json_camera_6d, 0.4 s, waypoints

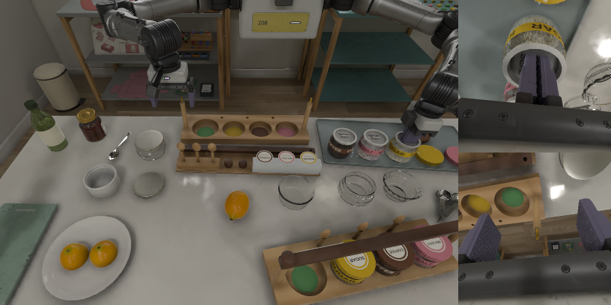R -156 -148 751, 0 68 74, -100 0 1, 94. L 542 -44 805, 0 68 74, -9 73 -67, 3. Base. Camera 646, -1 -68 -74
{"right": {"position": [-0.156, -0.148, 0.751], "rotation": [-0.011, 0.737, -0.675, -1.000, -0.005, 0.011], "gripper": 0.094}, "left": {"position": [0.542, -0.044, 0.805], "rotation": [0.996, 0.062, -0.063, -0.088, 0.735, -0.673], "gripper": 0.003}, "base": [0.000, 0.000, 0.000]}

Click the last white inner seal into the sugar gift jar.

{"right": {"position": [-0.156, -0.148, 0.751], "rotation": [-0.011, 0.737, -0.675, -1.000, -0.005, 0.011], "gripper": 0.094}, "left": {"position": [0.542, -0.044, 0.805], "rotation": [0.996, 0.062, -0.062, -0.088, 0.736, -0.671], "gripper": 0.016}, "base": [0.000, 0.000, 0.000]}
